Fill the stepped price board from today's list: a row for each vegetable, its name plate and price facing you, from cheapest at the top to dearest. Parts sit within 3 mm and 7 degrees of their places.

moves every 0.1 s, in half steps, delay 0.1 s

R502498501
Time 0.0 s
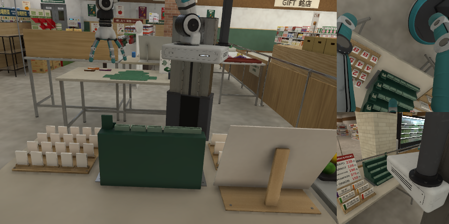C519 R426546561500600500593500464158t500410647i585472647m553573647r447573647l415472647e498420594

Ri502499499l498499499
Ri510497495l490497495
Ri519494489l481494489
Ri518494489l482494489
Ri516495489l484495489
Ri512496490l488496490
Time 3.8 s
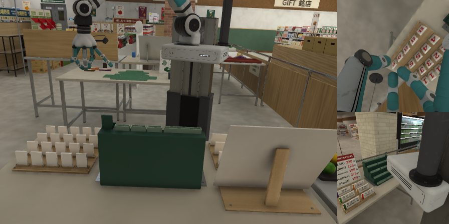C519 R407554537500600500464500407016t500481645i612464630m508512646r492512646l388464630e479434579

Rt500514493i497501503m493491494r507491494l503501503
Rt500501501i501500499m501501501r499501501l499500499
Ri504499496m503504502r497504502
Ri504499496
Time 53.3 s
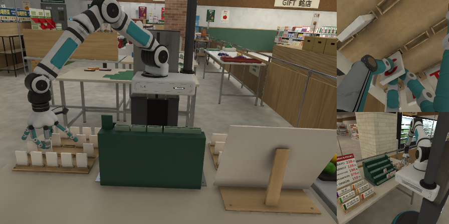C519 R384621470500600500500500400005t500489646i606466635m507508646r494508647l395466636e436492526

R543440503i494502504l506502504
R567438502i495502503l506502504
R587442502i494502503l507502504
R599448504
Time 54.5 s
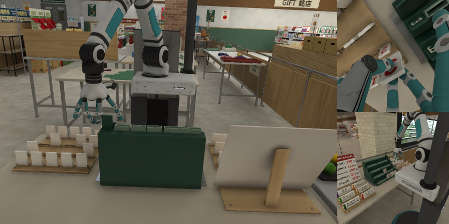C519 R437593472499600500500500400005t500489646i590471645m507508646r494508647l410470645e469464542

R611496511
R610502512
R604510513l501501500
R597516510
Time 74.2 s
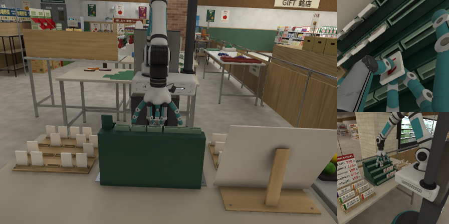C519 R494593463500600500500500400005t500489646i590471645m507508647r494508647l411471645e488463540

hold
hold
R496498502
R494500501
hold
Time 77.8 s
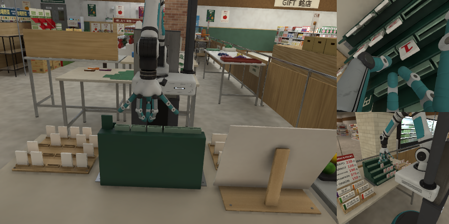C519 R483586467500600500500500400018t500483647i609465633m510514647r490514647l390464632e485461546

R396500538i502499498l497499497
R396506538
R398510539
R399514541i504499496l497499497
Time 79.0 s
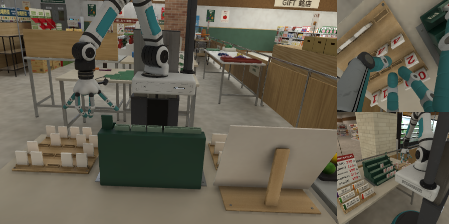C519 R419595492501600500500500400018t500483647i609465633m510514647r490514647l389464631e464462551

R409528548
R410532546
R411538545
R415544543
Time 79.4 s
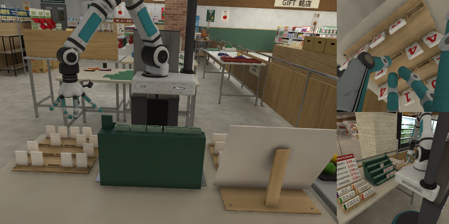C519 R399602502501600500500500400018t500483647i609465632m510514647r490514647l389464631e453466550

R426550539
R442556531
R465560518
R483558509
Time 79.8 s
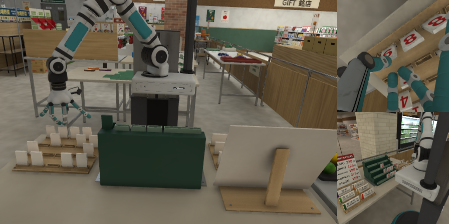C519 R385614509501600500500500400018t500483647i609465632m510514647r490514647l389464631e440473548

R496550505
R502540501
R503522500
hold
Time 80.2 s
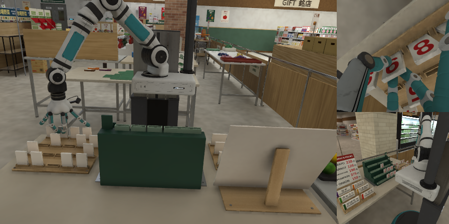C519 R383624510501600500500500400018t500483647i609465632m510514647r490514647l389464631e434479544

hold
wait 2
R503498502
R506498502
hold
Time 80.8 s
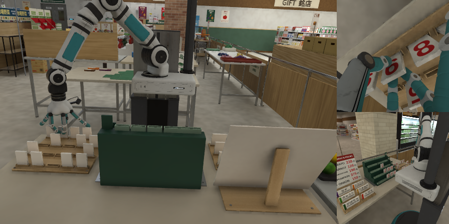C519 R384624510500600500500500400018t500483647i609465632m510514647r490514647l389464631e434480544

hold
hold
Rt500504500m498496500r503497500
Rt500505500m497495500r503496500
Rt500505500m497495500r504495500
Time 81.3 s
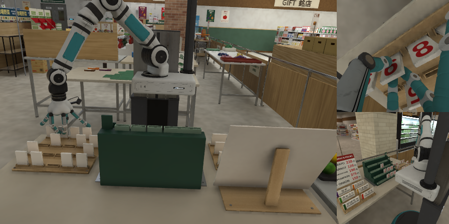C519 R384624510500600500500500400015t500485647i609465632m509513647r491513647l389464631e434480544

Rt500505500m496495500r504495500
Rm496495499r504495499
Rt500502499m498498499r502498499
Rt500505496i502499498m496495496r503495496l499500499
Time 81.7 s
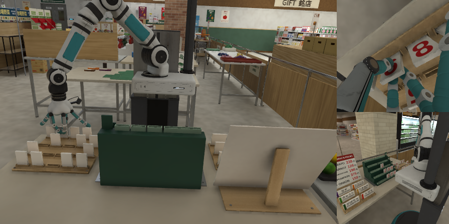C519 R384624510500600500500500400007t500488648i609465632m507509648r493509648l389464631e434480544

Rt500509494i499500501m494493494r505493494l503501502
Rt500511493i496501503m494492493r506492493l506502505
Ri494502505m494493494r506493495l507502506
R502486501i494502505l505502504
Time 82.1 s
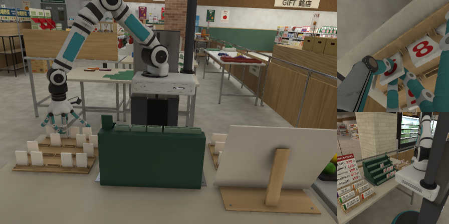C519 R384624510500600500500500400005t500489646i607465635m507508647r494508646l395466636e434480544

R502464501i494502505l503501502
R503436500t500510495i496501503m494492495
R510414497i497501502l502501501
R524404489l504501502
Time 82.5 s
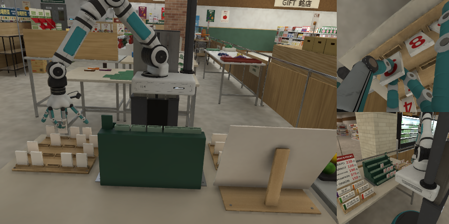C519 R384615510500600500500500400005t500489646i601467639m507509647r494509647l400467639e437476546

R542406479r506492495l504501503
R559420470i498500501l505502503
R575436460
R585452453i497501502l500500499
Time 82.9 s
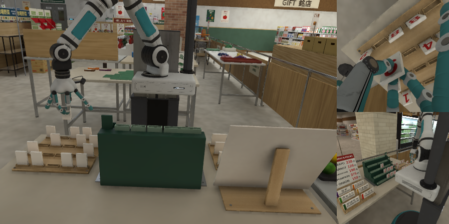C519 R394596504500600500500500400005t500489647i599468641m507509647r494509647l404469643e450466552

R594468449l501500500
R596478449i498501501l502501501
R599486448l505501502
R599488448
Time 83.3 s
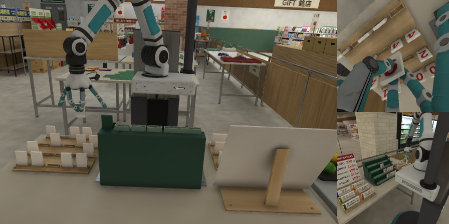C519 R414590493500600500500500400005t500489647i596469642m507509647r494509647l406470643e462461553

R600492451i498501501l503501501
R600494451
R601496452i497501501l501501501
R603498454
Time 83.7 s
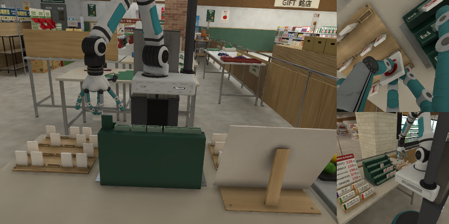C519 R436589482499600501500501400005t500489647i594470643m507509647r494509647l410471645e470460551

R601500455i497501501
R600502457i497501502
R602504458
R598506460
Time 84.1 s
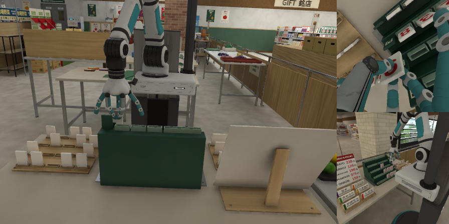C519 R458589472499600501500501400005t500489647i591471644m507509647r494509647l411471645e476460548

R590504464
R575502470
R560502476
R541506484
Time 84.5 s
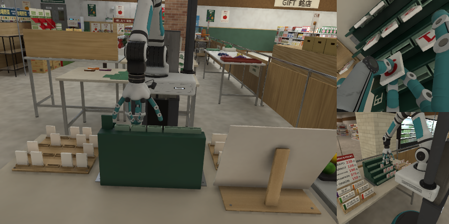C519 R476590465499600501500501400005t500489647i590471646m507509647r494509647l411471645e482462543

R519514492i501500499
R504516498
hold
Ri499500500
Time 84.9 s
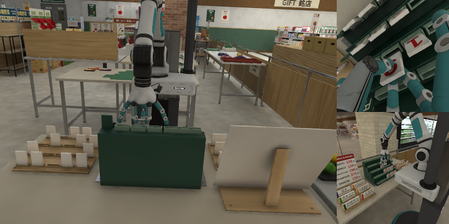C519 R481593463500600500500500400005t500489647i590471645m507509647r494509647l411471645e484463540

hold
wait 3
R496498502
hold
hold
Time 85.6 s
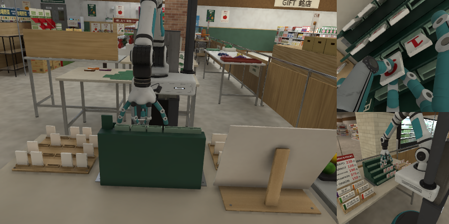C519 R480593463500600500500500400005t500489647i589471645m507509647r494509647l411471645e484463540

R498500503
hold
hold
R499506502
R499516502
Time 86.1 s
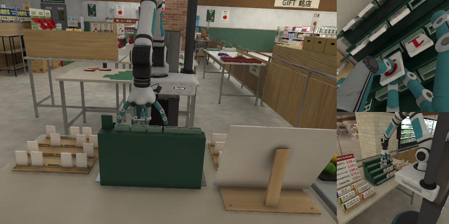C519 R480593463500600500500500400005t500489647i589471645m507509647r494509647l411471645e483463540

R499524502
R499526502
R499524502
R499518504
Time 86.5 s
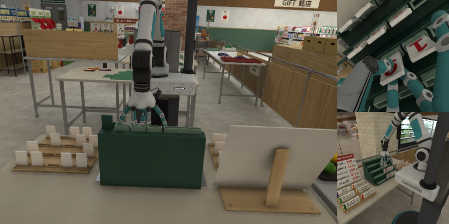C519 R480598463500600500500500400005t500489647i589471645m507509647r494509647l411471645e483465537

R498508503
hold
R499500502
hold
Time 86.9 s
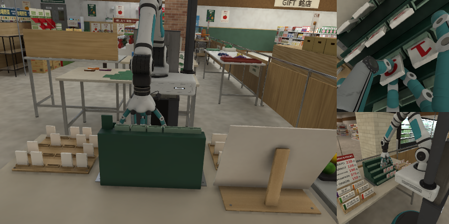C519 R480600463500600500500500400005t500489647i589471645m507509647r494509647l411471645e483466535

Rt500507496m496494496r504494496
Rt500503499m499498499r502498499
Rt500499500m500501500r500501500
Rm500501500
Rt500499500m501501500r499501500
hold
Rt500497500m502502500r498502500
Rt500494499i508497496m503504499r497504499l492497496
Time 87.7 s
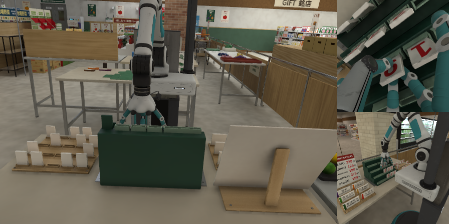C519 R480601463500600500500500400009t500487647i589471645m508510647r493510647l411471645e483466535

Ri515495491l487495492
Rt500498500i516495491m501502500l487496492
R499494502i515495490r499501500l487496491
R499474502i511497492l489496491
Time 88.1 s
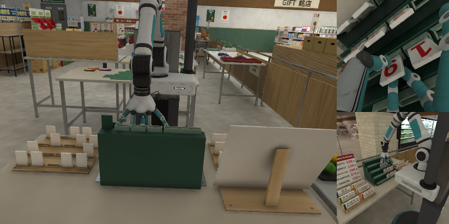C519 R480601463500600500500500400018t500482646i601467639m510514646r490514646l401468640e483466535

R498450503i506498494l491497492
R492432507i504499496l494498495
R484428510i503499497l496499497
R471440518i502499498
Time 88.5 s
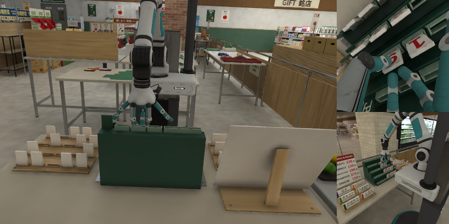C519 R480592463500600500500500400018t500483647i609465633m510514647r490514646l390464631e483463541

R456460527
R438484537i504499496
R423504546
R415520553
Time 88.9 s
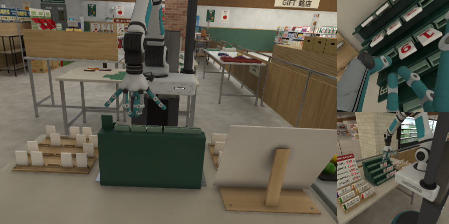C519 R471583468500600500500500400018t500483647i609464632m510514647r490514646l387464629e481459550

R411532558i502499498
R410536559
R412536560
R413534562i504499496
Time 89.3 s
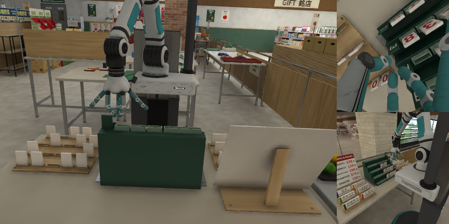C519 R452589480501600500500500400018t500483647i609465632m510514647r490514646l387464629e476459552

R414534564
R415534566
R417534567
R420540567i502499498
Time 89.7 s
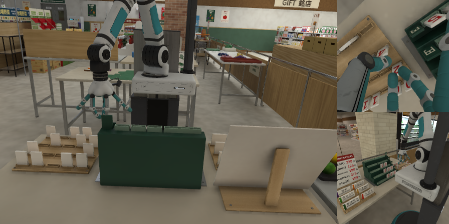C519 R434597493501600500500500400018t500483647i610465632m510514647r490514646l387464629e469460553

R423546562
R432556554
R445564544i504499496
R468570528
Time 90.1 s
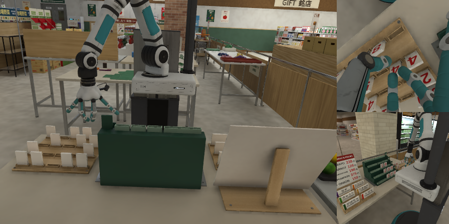C519 R418607506501600500500500400018t500483647i610464632m510514647r490514646l387464629e459463551

R484570513
R496558505
R499542502
R502522501
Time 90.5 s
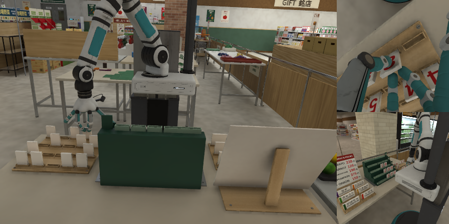C519 R413621510501600500500500400018t500483647i610464632m510514647r490514646l387464629e449470545

hold
hold
hold
hold
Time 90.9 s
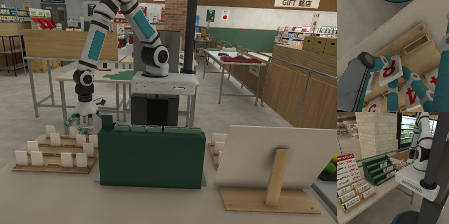C519 R413624510500600500500500400018t500483647i610464632m510514647r490514646l387464629e447471543

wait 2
R502500501
hold
R502498501
hold
Rt500502500i502499498m498498500r501499500
Rt500505500m496495500r503496500
Rt500506499
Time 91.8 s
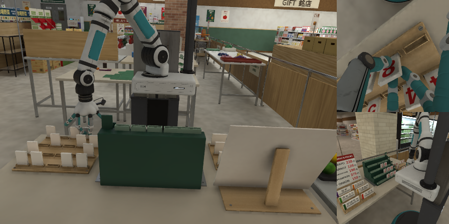C519 R413624510500600500500500400016t500484647i610464631m509513647r490514646l387464629e447471543

Rt500506500m496495499r503496500
Rt500505500i502499498m496494499r503496500
Rt500499500m499498499r503496500
Rt500503498m498496498r502498499
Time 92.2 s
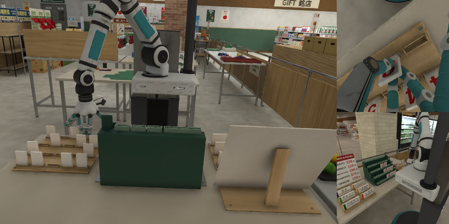C519 R413624510500600500500500400007t500489648i611464631m507509648r492510648l387464629e447471543

Rt500507495i499500500m496494495r503496496l503501503
Rt500512493i496501504m494493494r505494494l506502505
Ri493502506m493492494r505493494
R500496500i493502506l506502505
